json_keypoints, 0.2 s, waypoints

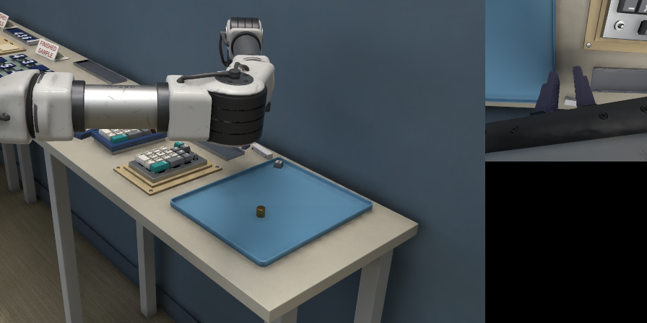R 764 190 73, 0 0 -100, -50 86 1, 21. Base. Camera 225 -798 593, 43 78 -45, 88 -47 3
{"arm": {"points": [765.0, 189.3, 193.4, 774.7, 172.3, 73.2, 754.1, 207.5, 73.5]}, "base": [0.0, 0.0, 0.000]}

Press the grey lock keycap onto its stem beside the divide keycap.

{"arm": {"points": [822.3, 177.7, 177.7, 835.7, 161.8, 57.8, 810.4, 193.7, 57.6]}, "base": [0.1, 0.1, 0.000]}
